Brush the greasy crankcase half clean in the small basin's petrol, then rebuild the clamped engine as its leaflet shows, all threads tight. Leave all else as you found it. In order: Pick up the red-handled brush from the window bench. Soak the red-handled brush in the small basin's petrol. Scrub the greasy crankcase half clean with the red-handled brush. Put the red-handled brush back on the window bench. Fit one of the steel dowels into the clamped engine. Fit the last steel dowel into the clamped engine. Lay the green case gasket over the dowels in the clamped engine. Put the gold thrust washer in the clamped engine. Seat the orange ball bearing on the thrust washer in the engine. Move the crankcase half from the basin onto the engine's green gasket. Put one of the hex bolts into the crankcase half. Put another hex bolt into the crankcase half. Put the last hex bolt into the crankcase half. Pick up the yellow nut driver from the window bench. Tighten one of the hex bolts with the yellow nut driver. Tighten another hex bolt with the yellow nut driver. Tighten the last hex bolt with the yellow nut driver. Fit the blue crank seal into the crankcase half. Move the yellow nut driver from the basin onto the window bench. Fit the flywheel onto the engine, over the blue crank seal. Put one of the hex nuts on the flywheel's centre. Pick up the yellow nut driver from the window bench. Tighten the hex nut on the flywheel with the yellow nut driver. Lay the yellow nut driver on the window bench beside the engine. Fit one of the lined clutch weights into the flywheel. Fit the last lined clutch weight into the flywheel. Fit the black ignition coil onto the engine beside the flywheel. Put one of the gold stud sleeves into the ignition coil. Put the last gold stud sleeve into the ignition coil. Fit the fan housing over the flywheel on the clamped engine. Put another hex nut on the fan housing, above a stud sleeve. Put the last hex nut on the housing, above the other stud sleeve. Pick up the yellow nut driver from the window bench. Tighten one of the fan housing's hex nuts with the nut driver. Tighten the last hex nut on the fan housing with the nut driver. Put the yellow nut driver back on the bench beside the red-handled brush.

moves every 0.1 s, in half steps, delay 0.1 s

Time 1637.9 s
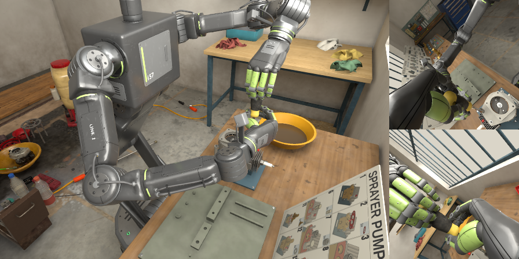C537 R544596401497502600600500503018t515529624i526562625m504562626r490543556l478542551e447613350 L542581403499600499566501575020t518470624i519434626m504435625r488440621l472439609e559552492

R496498502500528500500 L498494502500528500500
R494498503500532500500 L498494502500532500500
R494494503500532498500 L498494504500532500500
R495494506500530498500 L498494504500530500500
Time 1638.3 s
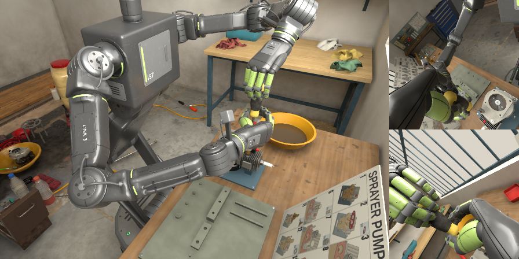C537 R544596401516502599599500484019t517529623i527562625m511563626r490543556l478542551e439613348 L542581403499600499579501561020t519470624i519434626m504435625r488440621l472439609e558553488

R495494506500522500500i494478491m494477487 L498494504500522500500
R498494504500512500500 L498494504498512500500
hold
Lt490463481i501525490
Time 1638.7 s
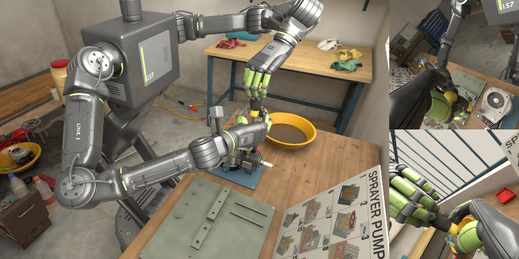C537 R543596401527502596596501472018t517529623i527562626m509563626r490543556l478542551e433611346 L542581403499600499586502552020t519469624i519434626m503435625r488440621l472439609e557554484

hold
R500494504500508498500e497490494 L498494504500508500500e495492489
R498496504500516498500e489476485 L498494504500516500500
R498496504498520498500 L498494504500522500500
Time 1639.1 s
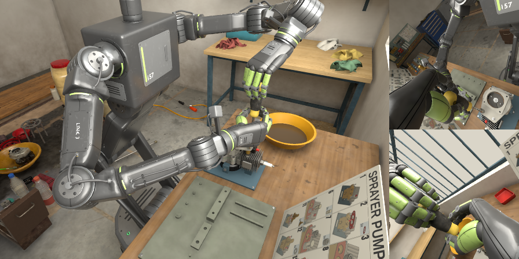C537 R544596401530502595595501470018t517529623i527561626m509563626r490543556l478542551e433610345 L542581403499600499587502550020t520469624i520434626m503435625r488440621l472439609e557554484

R498496504498520498500 L498494504500522500500
R495490510500516496500t505537483i492477490e504428464 L498494502500518500500i500523491
R495492506502516496500e514406459 L498494502500518500500i499520492m502515493
R496496502500520500500i496476489m496475486e518406466 L498494502498520498500
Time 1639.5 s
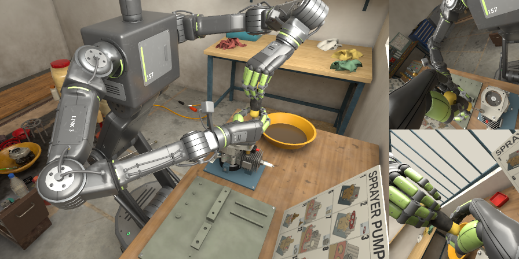C537 R543595402541501591591500459017t514531623i521563626m508564626r490543556l478542551e431599340 L542581403498600499592502538017t521468624i524438625m503435625r488440621l472439609e556554481

R496502500498524502500 L498494504498522498500i497516494
R498500500498518500500 L498494504500516500500i498518493m503516493
R498494500
hold
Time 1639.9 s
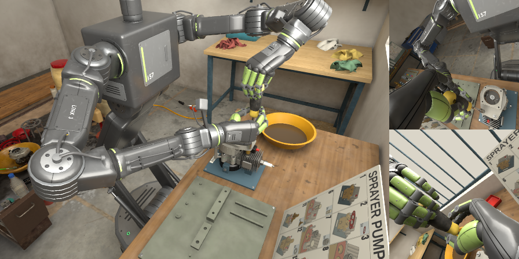C537 R543596401551502586586501449017t518530623i530561626m508562626r490543556l478542551e434585335 L542581403498600499596502528016t521467623i523437625m503434625r488440621l472439609e555554477

hold
R500492502500492498500 L498494504500494498500
R502490502500482498500 L498494504500484498500
R505490511498480498500 L498494504500482500500
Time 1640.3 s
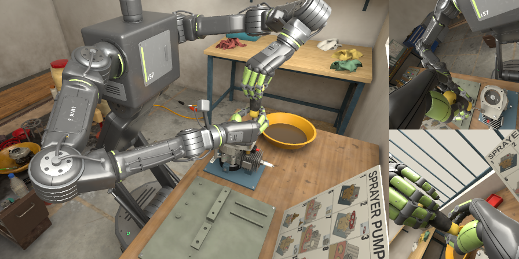C537 R543596401546502589589501454017t518529623i530561625m508562626r490543556l478542551e433587335 L542581403499600499595501532017t520467623i524437625m503434626r488440621l472439609e555554478

R505490513496484496500e499602544 L498494504500484500500
R502494502498488498500t505539482m497479487e497602552 L498494502500486500500i497517494
R500496500500490498500 L498494502500486500500
R500494502500488498500m497480489 L498494504500486500500
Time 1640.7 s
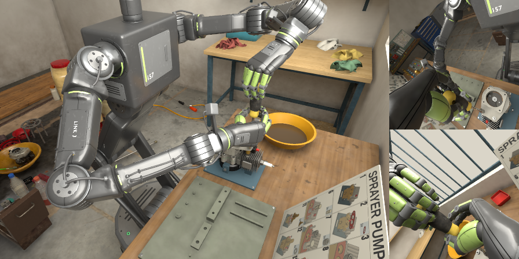C537 R544596401535502594594501465017t518528624i530559624m507560625r490543556l478542551e431607343 L542581403499600499589502545017t518467623i524438625m504432626r488440621l472439609e556554482

R502494504500482498500 L498496502500484498500
R502492504500478496500 L498496502500478498500t493466482m501520491r500504498
R500492504500482496500 L500494502500484500500
R497492506
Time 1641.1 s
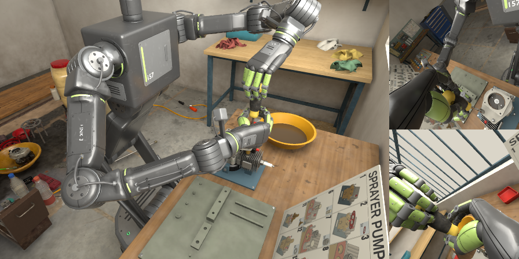C537 R544596400522501598598500478017t519527624i530558624m511559624r490543556l478542551e435613348 L542581403499600499582502557017t515467623i524439625m504431626r487440621l472439609e558554486

hold
Rt504542480m494482490 L502504504
Le498492500
Lt494467483m502521491
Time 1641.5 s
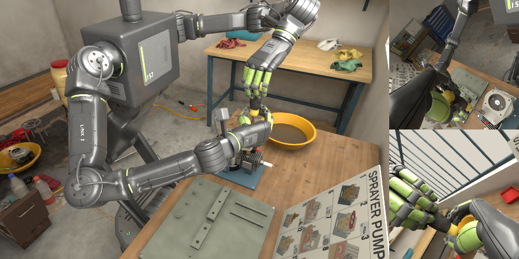C537 R544596400521501598598500479017t520527624i530558624m511559624r490543556l478542551e437614349 L541580403499600498582502558017t514467623i524439625m503431626r487440621l472439609e558554486

hold
Lt497472488i497513495m502516494r501504499
Lt497487496i498506498m500508498r500502500
Lt500501500i500499500m499500500r500499500l500499500
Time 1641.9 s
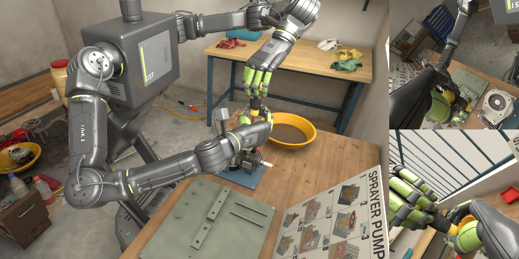C537 R544595400521501598598500479017t520527624i530558624m510559624r490543556l478542551e437614349 L541580403499600498582502558018t515468623i524439625m504431626r487439621l472439609e557552486

Lt500502500i501498500m500497500r500497500l500497500
Lt499504500i501496500m500495500r500495500l500495500
Lt498514500i500488500m501489499r500489500l500489500
Lt499513501i498487500m501490499r500489500l500489500
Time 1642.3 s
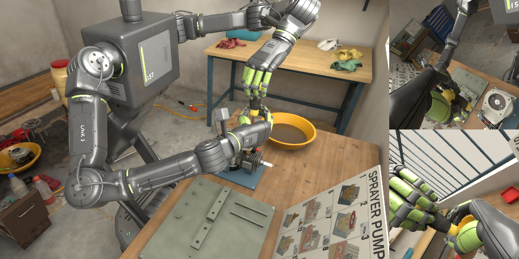C537 R544595400520501598598500480017t519527624i530558624m510559624r490543556l478542551e437614349 L542580403499600498582502558026t515471624i525434625m503426626r487435621l472434609e557552486

Rm495483491 Lt500508500i498488499m501498499r500491500l500490500
L500500504500496500500t501502500i497497500m500505500
L500500504500472498500t501500500i498502500
L501500506502442498500
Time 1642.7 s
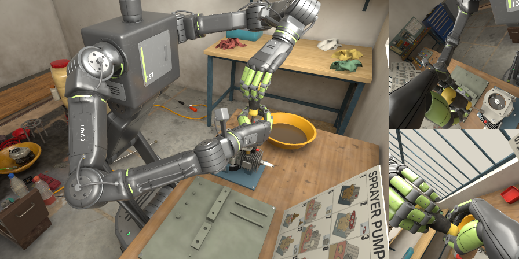C537 R544596401520501598598500480017t519527624i530557624m510559624r490543556l478542551e437614349 L542581403499600499581502558045t514482624i522421625m504422625r487425621l472423610e558552487

L501498508500426500500
L501496508498426500500
Rt504543479i490480490m496484491 L501496506498450500500
L500498502500480500500i499502500
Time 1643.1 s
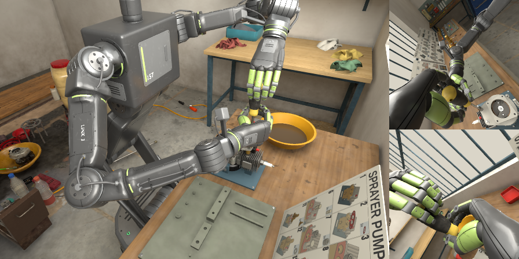C537 R544596401520502598598500480017t519527624i529558624m510559624r490543556l478542551e437614349 L542581404500600499539501592043t515482624i521423625m504424626r487424621l472422610e559548498

Ri494480491
Rt506541480i501483493
Lm500502499
L498496502500510500500i500502500
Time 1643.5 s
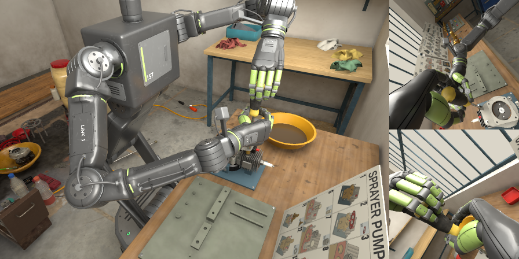C537 R544595401520501598598499480017t518528624i520559624m509560624r490543556l478542551e437614349 L543581403500600499535501594043t515482624i521424625m504423626r487424621l472422610e559547499

R498500502 L494492499500522500500e500504484
R498498500t504541480i499482492 L492492495500528500500e498506478
R498496500 L492492495498530500500e499510474
L496494498500520500500i500499500
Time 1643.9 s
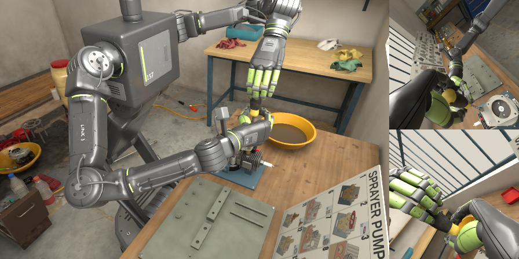C537 R544595401520502598598499480017t518528624i521559624m509560624r490543556l478542551e437614349 L542580402500600499550501587042t515482624i521426625m504425625r487424621l472422610e559548496

L498494502500508500500
L498496504
Rt503541480m496482492
Lm500499500
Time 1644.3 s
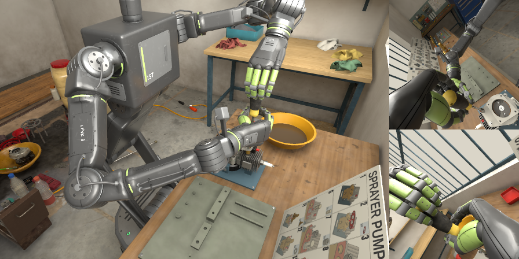C537 R544595401520502598598499480017t518528624i522559624m510560624r490543556l478542551e437614348 L541579402500600499556501583042t515482624i521425625m504425625r487424621l472422610e559549494

hold
hold
L500500502
hold
hold
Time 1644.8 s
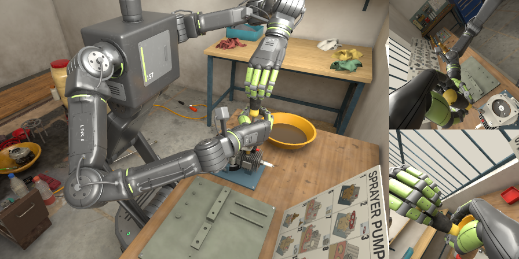C537 R544595401520502598598500480017t517528624i522559624m510560624r490543556l478542551e437614348 L542579402500600499555501583042t515482624i521425625m504424625r487424621l472422610e559549494

hold
Rt502541480m495481490
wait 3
Ri499483493 Lt500496500i500505500m500504500r501505500l500504500
hold
Lt500496500i500505500m500504500r500505500l500504500
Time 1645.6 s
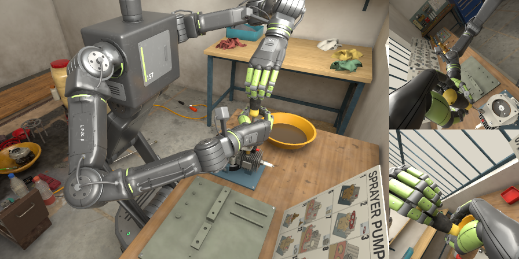C537 R544595401520502598598500480016t517528624i523559624m510560624r490543556l478542551e437614348 L542579402500600499555501583038t515480624i521427625m504426625r488427621l472425610e559549494

Lt500496500i500499500m500504500r500505500l500504500
Ri497484494 Li500499500m500504500r500505500l500505500
Lt500497500m500501500r500505500l501505500
Lt500496500m500499500r500505500l501506500
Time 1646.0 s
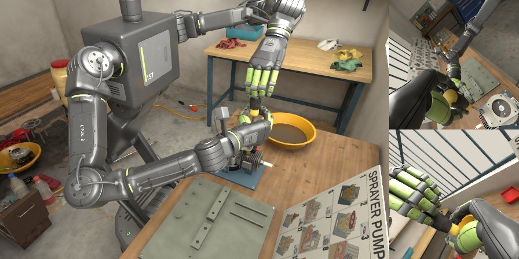C537 R544595401520502598598500480017t517528624i524559625m510560624r490543556l478542551e437613348 L542579402500600499555501583032t515476624i521428625m504430625r488433621l472430610e559549494

Lr500505500l500506500
Lt500496500r500505500l500506500
Lt500496500r500505500l500506500
Lt500496500r500505500l500506500
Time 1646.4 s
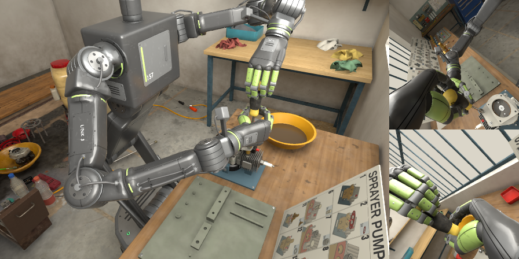C537 R544595401520502598598500480017t517528624i524559625m510560624r490543556l478542551e437613348 L542579402500600499555501583028t515471624i521428625m504429625r488440622l472438610e559549494

Lt500496500r500505500l500506500
Lt501490497i500507499m500503499r500491500l500491500
Lt502475490i500516496m501508498r500490500
Lt504463481i500523493m501513496
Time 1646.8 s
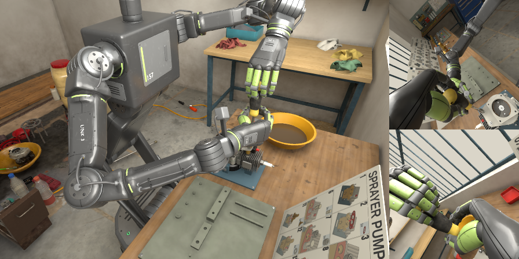C537 R544595401520502598598500480016t517528624i524559625m510560624r490543556l478542551e437613348 L542579402500600499555501583024t516468624i521428625m504429625r488439622l472437610e559549494

Lt504464481i499523493
Rt501541480i497485494 Lt504464481i499524492m500514495r500501500l500500499
Lt504466483
Lt502473488i499520494m501512496l500501500
Lt502476490i498518495m501511497
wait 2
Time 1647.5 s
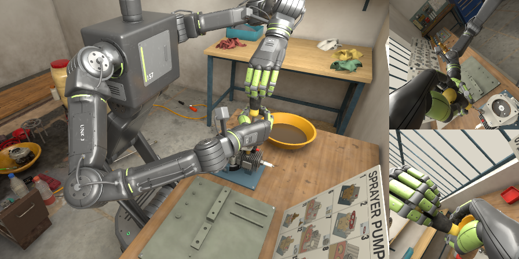C537 R544595401520502598598500480016t517528624i524559625m510560624r490543556l478542551e437613348 L542580402500600499555501583022t516466623i522429625m504429625r488435622l472433609e559549494

Rt500527490i498491496m496487494
Rt500505499i500498499m499498499
Rt500498500i500502500m501502500
Rt500497500i500503500m502503500
Rt499494499i500509500m501508500r500499501l500499501
Rt498488499i501515500m500516500r500499502l501497503
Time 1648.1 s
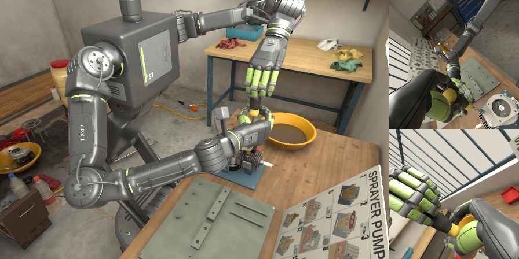C537 R544595401520502598598500480023t518524624i524562625m511563624r490543556l478542551e437613348 L542580402500600499555501583022t516467624i522429625m504429625r488435622l472433609e559549494

Rt498492500m497512500r500498506l500499504
Rt498497501i499507501m497506501r500499504l500499503
Rt499501501m497501501r500499506l501499505
Rr500499505l501499504
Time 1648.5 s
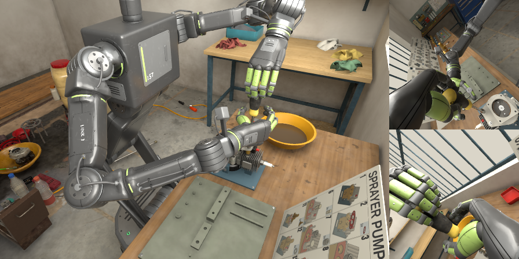C537 R544595401520502598598499480046t515516624i524576625m508577625r490541561l478540555e437614348 L542580402500600499555501583022t516467624i522429625m504429625r488435622l472433609e559549494

R500498502500496500500t500501500r500499503l501500504
R502498502500484500500r500500502
R504498502498474500500l500500501
R504496502498472500500
